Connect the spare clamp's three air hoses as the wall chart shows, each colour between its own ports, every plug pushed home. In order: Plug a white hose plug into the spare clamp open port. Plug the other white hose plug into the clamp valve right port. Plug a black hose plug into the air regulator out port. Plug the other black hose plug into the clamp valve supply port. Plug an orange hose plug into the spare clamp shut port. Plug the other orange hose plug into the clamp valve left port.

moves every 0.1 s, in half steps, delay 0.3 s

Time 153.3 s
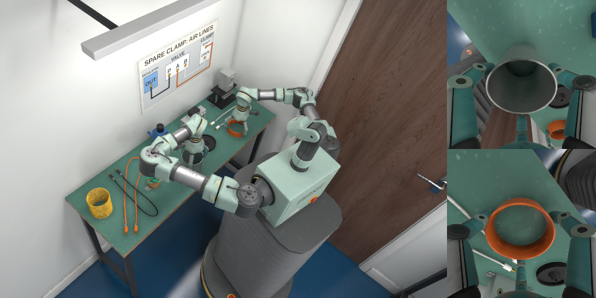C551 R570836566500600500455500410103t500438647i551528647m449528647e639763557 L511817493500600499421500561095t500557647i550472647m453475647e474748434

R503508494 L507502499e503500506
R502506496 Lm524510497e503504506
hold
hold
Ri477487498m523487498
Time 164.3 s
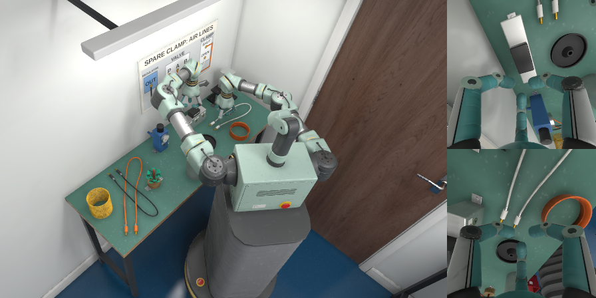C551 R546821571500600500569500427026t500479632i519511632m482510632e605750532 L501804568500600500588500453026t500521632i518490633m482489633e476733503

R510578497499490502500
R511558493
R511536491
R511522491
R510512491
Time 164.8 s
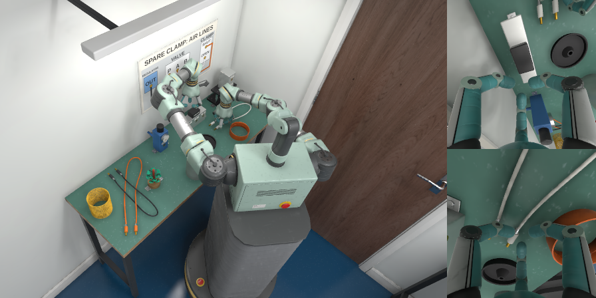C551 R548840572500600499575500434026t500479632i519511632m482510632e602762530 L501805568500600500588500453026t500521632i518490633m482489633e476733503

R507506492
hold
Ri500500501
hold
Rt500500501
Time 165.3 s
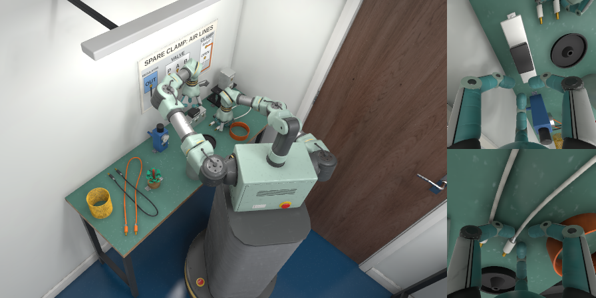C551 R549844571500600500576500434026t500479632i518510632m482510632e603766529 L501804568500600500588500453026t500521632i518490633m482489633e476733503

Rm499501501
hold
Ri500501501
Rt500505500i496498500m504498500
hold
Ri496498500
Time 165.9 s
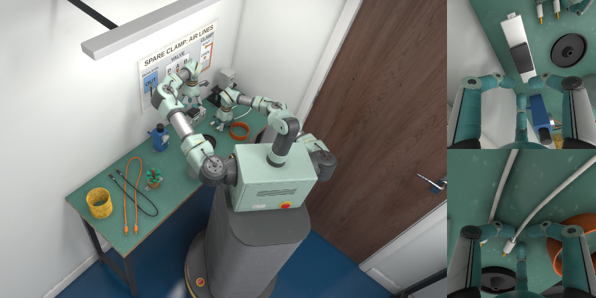C551 R549844571500600500576500434025t500479632i518510632m482510632e604766530 L501804568500600500588500453026t500521632i518490633m482489633e476733503

Rt500503500i496498500m504498500
Rt500501501i496498501m504498501
Rt500498500m504497500
Ri496498500m504497500
Rt500498500i496498500m504497500
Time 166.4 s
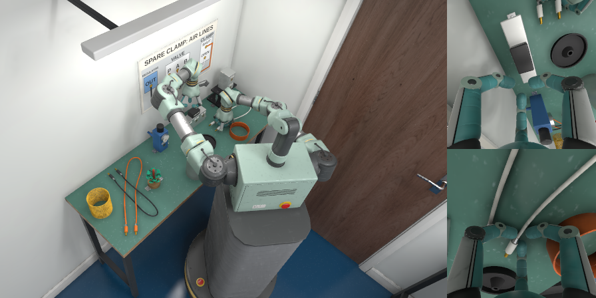C551 R549844571500600500575500434016t500484632i514508632m486509632e604766530 L501804568500600500588500453026t500521632i518490633m482489633e476733503

Ri496498500m504497500
Ri496498501m504497501
Ri496498501m504498501
Ri496498500m504498500
Ri495497500m505497500
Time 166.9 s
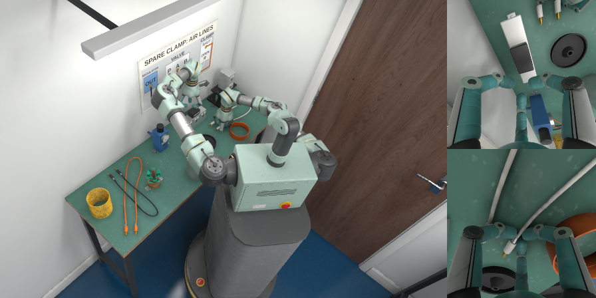C551 R549844571500600500575500434008t500483632i508505632m492505632e604766530 L501804568500600500588500453026t500521632i518490633m482489633e476733503

L503498499
Ri494498499m506497499
Rt500502500i497500498m503499498
Rt500505498i493497495m507497495
Rt500508496i489495491m511494491
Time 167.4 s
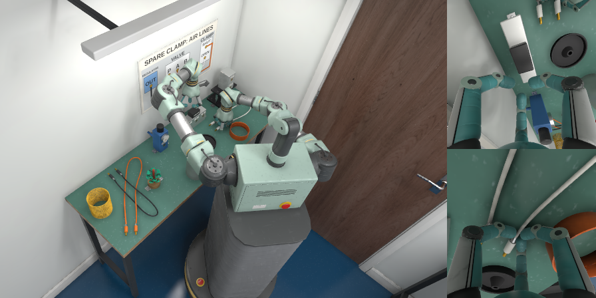C551 R549844571500600500575500434005t500482633i507503634m494503634e604765530 L501804568500600500588500453026t500521632i518490633m482489633e477733503

Rt500509495i486493489m513493489
hold
Ri486494490
hold
hold
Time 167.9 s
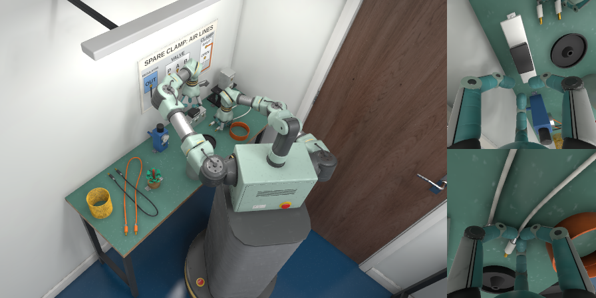C551 R549844571500600500575500434003t500484632i507502633m494503633e604765530 L501805568500600500588500453026t500521632i518490633m482489633e477733503

R503498497 L515502501
R505490498 L532508507
R511474499504500506500 L559520514500502500500
R519454500509500511500t500507496i488495491m510494492 L582528520500504500500
R532432500516498520500t500504498i491497495m507496496 L602536524502506501500
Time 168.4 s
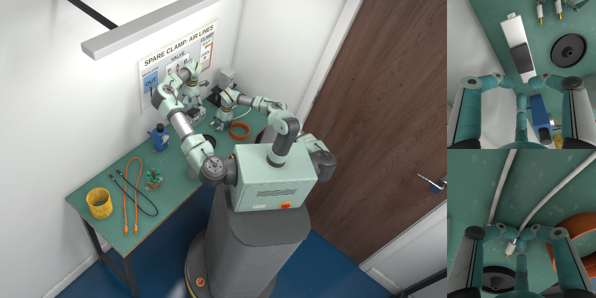C551 R549844571500600500575500434002t500485632i507502633m496502632e604766530 L502805568500600500589500454026t500521632i518490633m482489633e477733503

R540416501523498527500m506497496 L610538525502506501500
R550400502528498535500i490496494m507496495 L612540526502506501500
R558386503534496541500t500506496i489495492m509495493e665470512 L608540524
R558386503536496542500t500507496i488495491m510494492 L592534521500504500500
R554396502533496539500t500508495i487494490m511494491 L573526517
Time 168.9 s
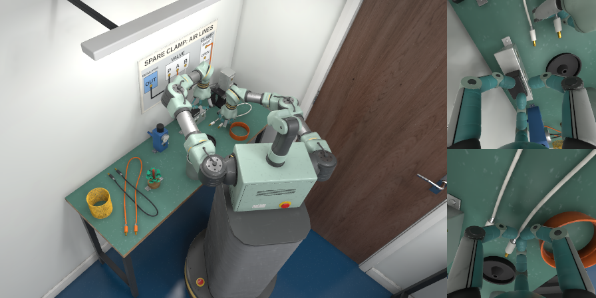C551 R553835572490599507575512435002t500484633i507502634m496502633e619759535 L518811573500600500587500451026t500521632i518490633m482489633e488738510

R542420502526496530500i486494489m512493490 L545514509
R527444501518498521500i487494490m511494491
R513468498511498512500t500506496i489495492m509495493
R505484498t500504498i491497495m506497496
hold
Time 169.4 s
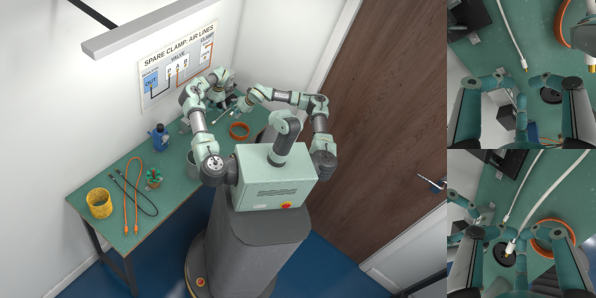C551 R563814574464588529568547444002t500485633i507502634m496502633e651754535 L536818578500600500586500449026t500521632i518490633m482489633e503744517

hold
hold
hold
hold
R496498499 L497496497
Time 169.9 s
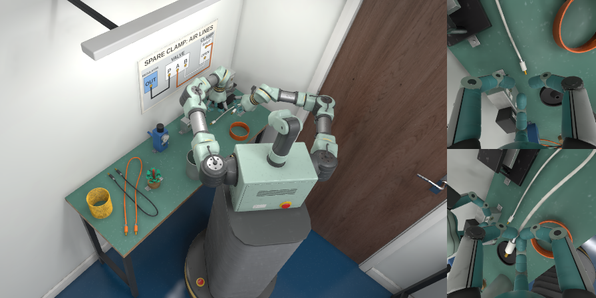C551 R565810574459585533566553447002t500484633i507502634m496502633e657754534 L537819579500600500586500449026t500521632i518490633m482489633e504744517

L497498497
hold
L498498495
hold
hold
hold
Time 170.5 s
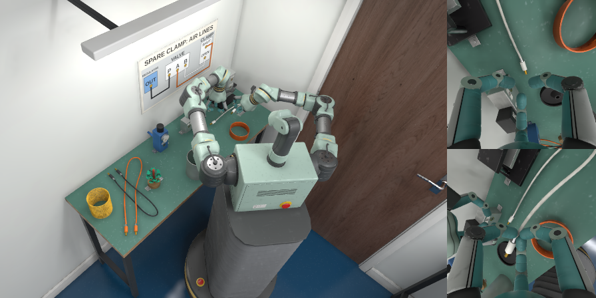C551 R564810575459585533566553447002t500484633i507502634m496502633e656754534 L536819579500600500586500449026t500521632i518490633m482489633e504744517

L502510501
Rm507496495 L505528504
L510558508
L513580513
L513594513
L511594512
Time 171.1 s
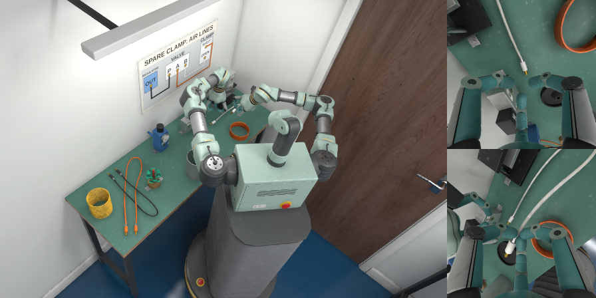C551 R564810574459585533566553447002t500484633i507502634m496502633e656754534 L536820579500600500586500449026t500521632i518490633m482489633e505745517

L506582506
L503562503
L501540498
L499522496
hold
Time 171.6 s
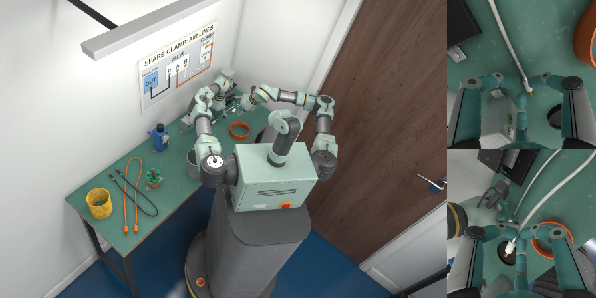C551 R565810575459585533566553447002t500484633i507502634m496502634e656754534 L539839582500600499586500449026t500521632i518490633m482489633e514759519

hold
Li501499500
hold
L499500496
hold
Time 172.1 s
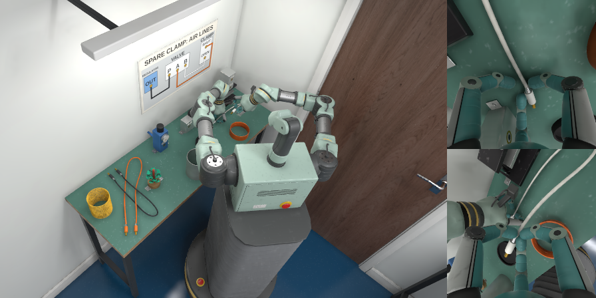C551 R565810574459585533566553447002t500484633i506502634m496502634e656754534 L539844583500600500586500449026t500521632i518490632m482489632e517763519

hold
Lm500500501
Lt500495500i496502500m504502500
hold
Lm504502500
Lt500501500i496502500m504502500
Li496502501m504503501
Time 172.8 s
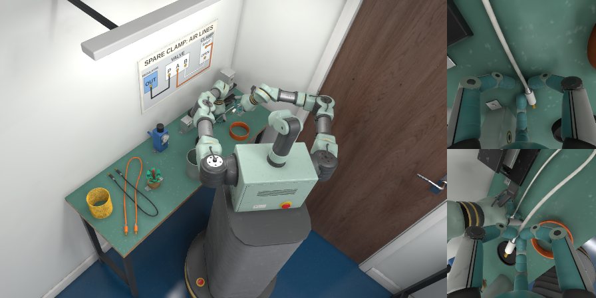C551 R564810574459585533566553447002t500484633i506502634m496502634e656754534 L539844583500600500586500449024t500520632i518490632m482490632e517764519

Li496502501
Li496502501m504503501
Li496503500m504503500
Li496503500m504503500
Li496503500m504503500
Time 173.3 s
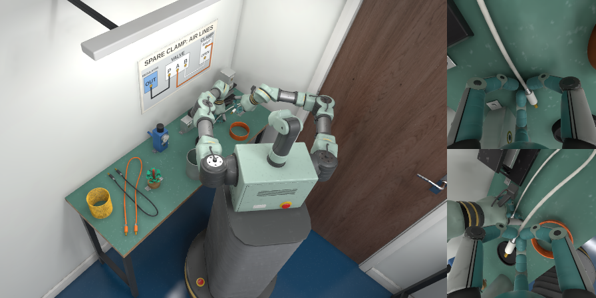C551 R564810574459585533566553447002t500484633i506502634m496502634e656754534 L539844583500600500586500449015t500518632i512493632m488493633e517764519

Li496502500m504503500
Li496502500m504503500
Li495502500m504503500
Lm505503499
L501502492i494502499m506503499
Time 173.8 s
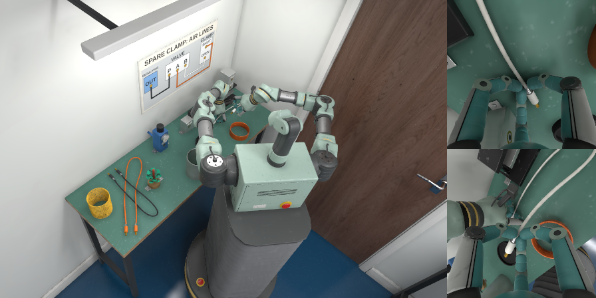C551 R564810574459585533566553447002t500484633i506502634m496502634e656754534 L539844583500600500586500449007t500519632i507497633m493496633e517763519

hold
Lt500497499i496501497m504502497
Lt500493497i491503493m508504493
Lt500491496i487505490m512506490
Lt500491495i486506489m514507489
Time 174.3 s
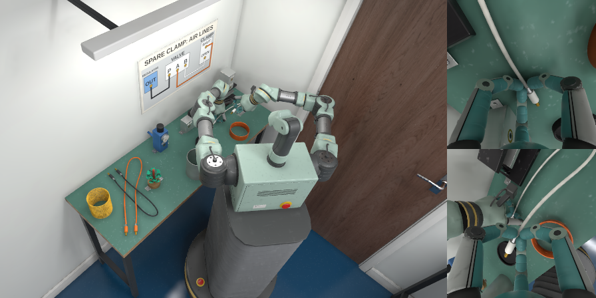C551 R564810574459585533566553447002t500484633i506502634m496502634e656754534 L538844583500600500586500449006t500519633i506498635m494497635e517763519

hold
hold
R499494497 L501498492
R499488497 L503492492
R505476498498502499500 L503476491498498499500
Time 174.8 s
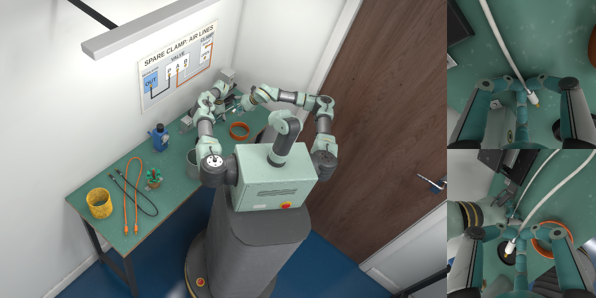C551 R564810574459585533566553447002t500484633i506502635m496502634e656754534 L539844583500600500586500449003t500516632i506499633m494497634e517763519

R511462498494502500500 L504454489497492501500t500493496i488505491m512506491
R527450501484504497500 L508428484493482502500t500496498i491503495m507504495
R544444502474508495500 L514406477486472504500t500497499i492502496m506504496
R559440506465510492500 L519388470480462504500i492502495
R572438506458512492500 L524376466477456505500t500496498
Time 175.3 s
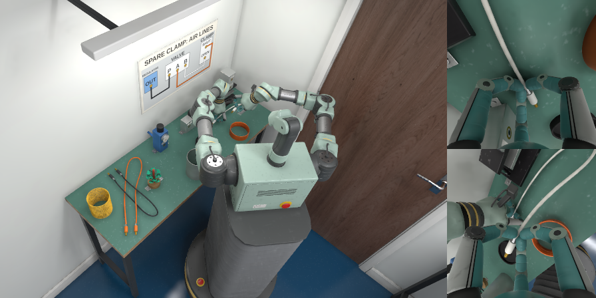C551 R565807575459585532566552446002t500484633i506502635m496502634e657752534 L539841583500600499587500450002t500516632i505499633m496497633e516761519

R580436506455514491500 L528372463475450504500i491503494
R580436506453514490500 L526370460473448505500t500494497i490503493m509505494
R580436506453514490500 L526372460473446505500i489504492m510506492
R576438505454514493500 L526374460473446504500t500493496i488505491m511506492
R571442503460516495500t500505497i490496493m508496494 L526384462476444502500t500492495i487505490m512507490
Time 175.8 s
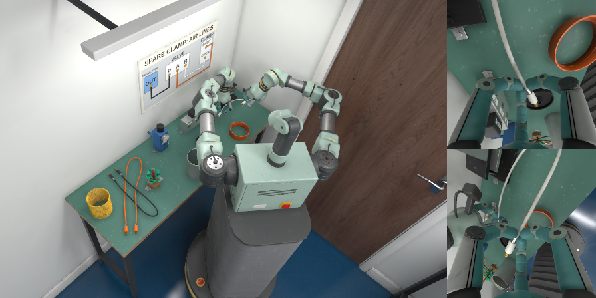C551 R576797576464592516564536432002t500484633i506502635m496502634e660742533 L543822578499599488596498471003t500516633i505499634m495497634e518747520

R561446500467520497500i491497494m507496495 L523398464480442502500t500491495i486506489m513508490
R549452498477524499500 L522418467485438499500
R537460496487526502500 L519436470490432499500t500493496i487505491m511507491
R527466495493528502500 L515450475493428496500t500495497i490503493m508505494
R521468495497530503500 L514458477493426496500t500496498i491503495m507504495
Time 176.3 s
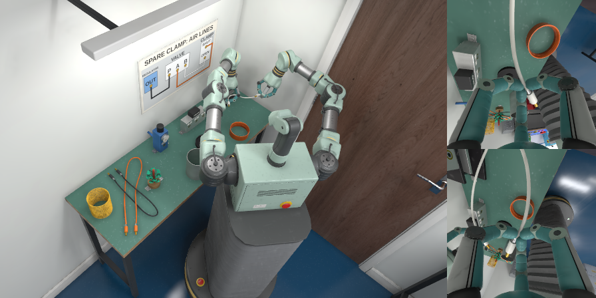C551 R594784577470594487556506417002t500485633i507502634m496502634e659733532 L549794571506595470599498515002t500516632i505499634m495497633e528736520

R519470494499532504500 L515460480496424494500
R519468494501532504500 L519460481496424494500
R522470493501532504500 L519460483498424495500i491503494
R521468495500532506500 L521460482496424494500
R522470493500532506500 L519460483496424494500
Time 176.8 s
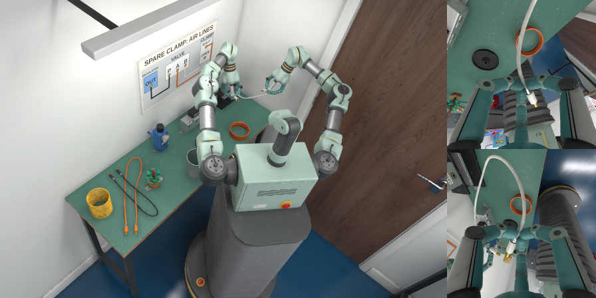C551 R600777577466593486540501408002t500485633i507502635m496502634e666731530 L554784568522593471582499557002t500516633i506499634m495497634e514729517

R519468494500532506500 L520460484496424494500
R519468494501532504500 L520460484498424495500
R519468494501532504500 L521460482498424495500
R520470492500532506500 L521460482500424494500e457500483
R522470493498530506500 L521460482500424494500e463498483
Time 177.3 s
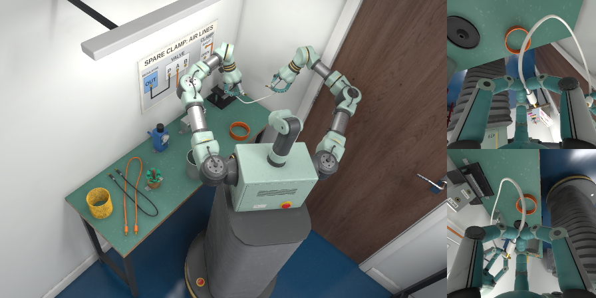C551 R604771576460591495517502402002t500485633i507502635m496502634e675730526 L558776565538591485540499592003t500516633i506499635m495497634e498728513

R521470495498530506500 L520460484502424494500
R521468495501530504500 L520460484502424494500
R519468494501532504500 L522460484502424494500
R519468494501532504500 L523460483502424494500
R519468494500532506500 L525460483502424494500t500494497i490503493m509505494
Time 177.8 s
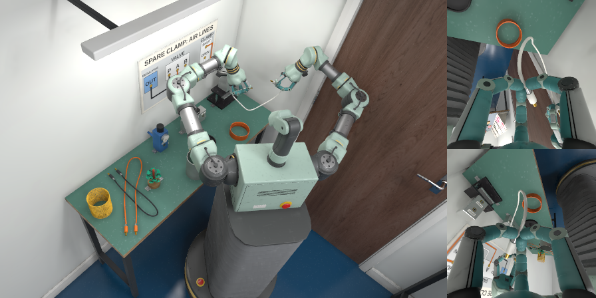C551 R609764576456589505492502400002t500485633i507502635m496502634e682729522 L564767563543590510481498598003t500516633i506499635m495497634e488726508

R519468494500532506500 L525460483502424494500t500493496i489504492m510506493
R519470494500532506500 L522462484504424495500i487505491m511506492
R515472494501530504500 L520464484504424495500t500492495i486505489m512507490
R511474499502530505500 L519468483506426496500t500491494i485506488m513508489
R503476503504530506500 L517472482508426496500
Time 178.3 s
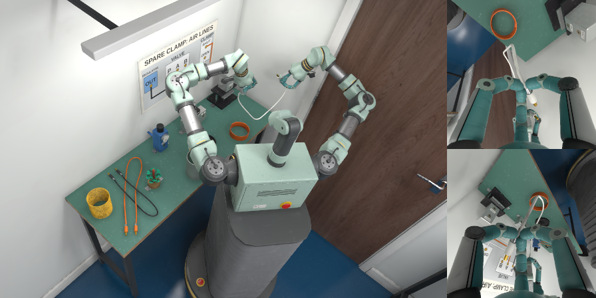C551 R614758576455588516469501405002t500485633i507502635m496502634e687728518 L569760561534588533432498574002t500516633i506499635m495497634e489719506

R498480506506532508500 L513478479511426498500
R495484509508532509500 L512482479513424500500
R493486508508532509500 L509486480513424500500
R492486510508530509500 L511486481513426500500
R492486512508530509500 L508486482515426501500
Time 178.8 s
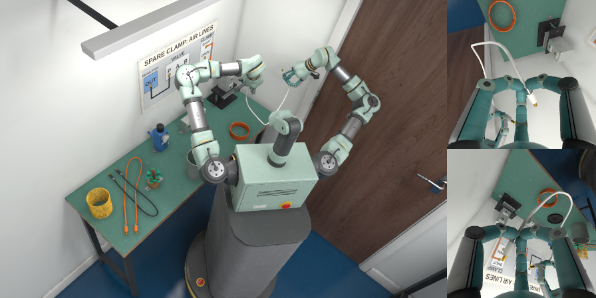C551 R616753577456585528448501414002t500485633i507502635m496502634e691728515 L572753558513585550404498528002t500516633i506500634m495497634e498708505

R490486511508530509500 L508486482514426503500
R490486509508530509500 L508486482512430502500
R490486509508528509500 L508488484510436501500t500492495i486505490m512507491
R492488506506522506500t500504498 L505488485510448501500t500495497i490503493m508505494
R492492504505514504500 L502492488506464500500i491502494m507504495
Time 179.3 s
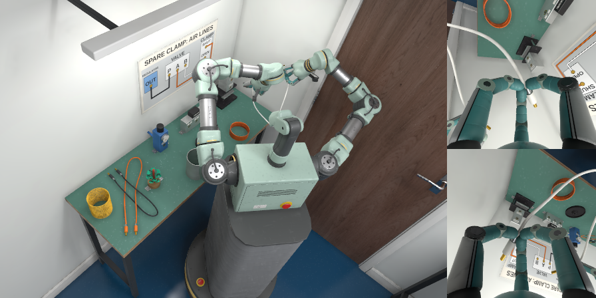C551 R615751580457581540432501427002t500485633i507502635m496502634e692728515 L574751555486581557402498479002t500516633i506500634m496497634e516698504

R494494500504508501500 L500494494504478499500
R496496499502504501500t500505497 L499496496
R496496499
hold
hold
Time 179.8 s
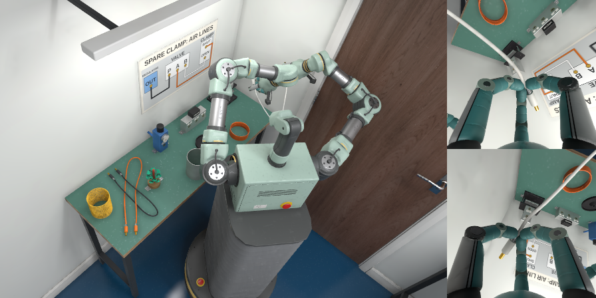C551 R614749582461577551420500440002t500484633i507502635m496502634e691728515 L575749553462577552419500442002t500516633i506499635m495497634e530694502

hold
hold
L497498497
R498496495
Li490503493m508505494
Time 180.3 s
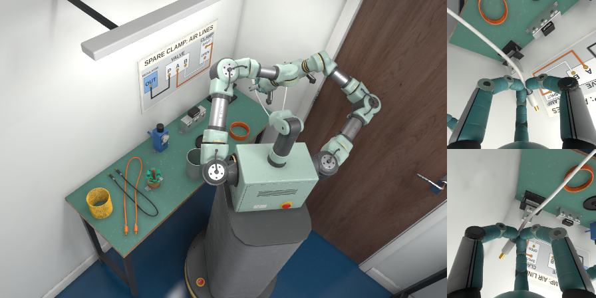C551 R614749582461577552420500440002t500484633i507502635m496502634e691728515 L575749553462576552420500441002t500516633i506499635m495497634e530694502

L497498497i491503494
R497496497
hold
hold
hold
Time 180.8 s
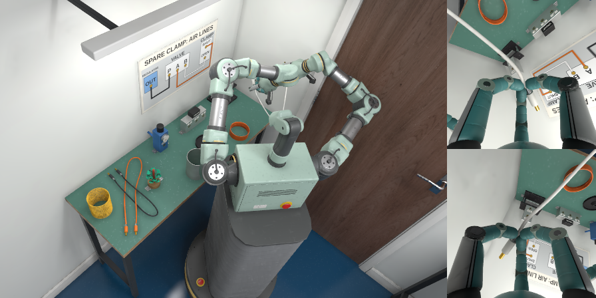C551 R614749582461577552420500440002t500484633i507502635m496502634e691728515 L575749553462576552420500441002t500516633i506499634m495497634e530694502

hold
hold
hold
hold
hold
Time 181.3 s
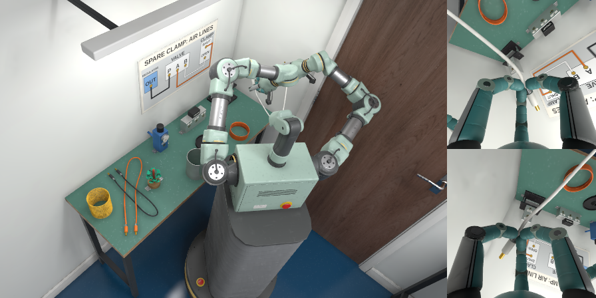C551 R613749582461577552420500440002t500484633i507502635m496502634e691728515 L575749553462576552420500441002t500516633i505499635m495497634e530694502

hold
hold
hold
hold
hold
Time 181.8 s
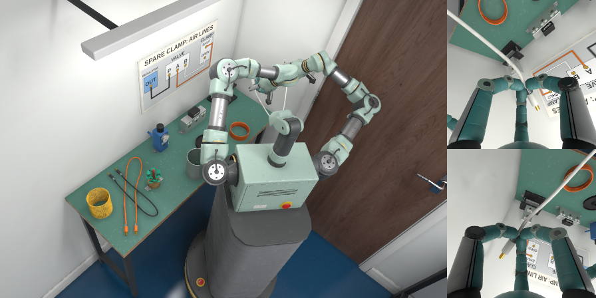C551 R613749582461577552420500440002t500484633i507502635m496502634e691728515 L575749553462576552420500441002t500516633i505499635m495497634e530694502

hold
hold
hold
Li491503494
hold
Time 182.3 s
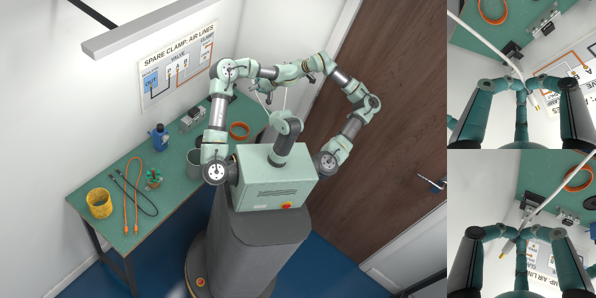C551 R613749582461577552420500440002t500484633i507502635m496502634e691728515 L575749553462576552420500441002t500516633i505499634m495497634e530694502

hold
hold
hold
hold
hold
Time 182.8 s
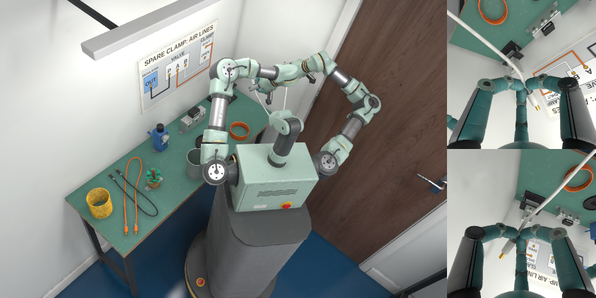C551 R613749582461577552420500440002t500484633i507502635m496502634e691728515 L575749553462576552420500441002t500516633i505499634m495497634e530694502

hold
hold
hold
hold
hold
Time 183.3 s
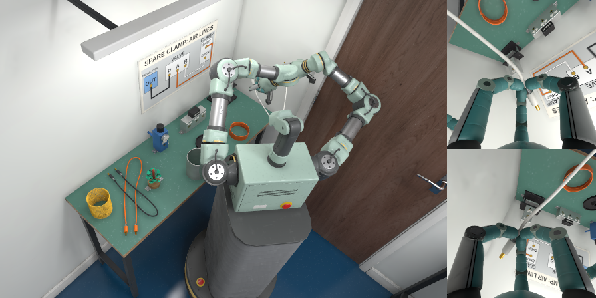C551 R613749582461577552420500440002t500484633i507502635m496502634e691728515 L575749553462576552420500441002t500516633i505499634m495497634e530694502

hold
hold
hold
hold
hold
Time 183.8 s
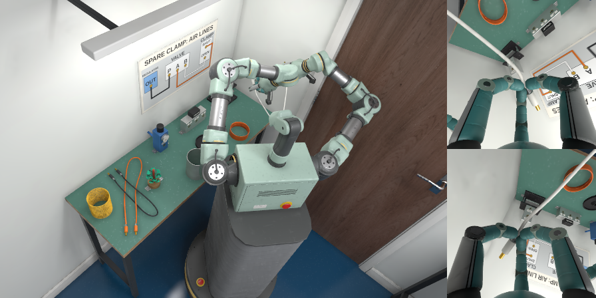C551 R613749582461577552420500440002t500484633i507502635m496502634e691728515 L575749553462576552420500441002t500516633i505499634m495497634e530694502

hold
hold
hold
hold
hold
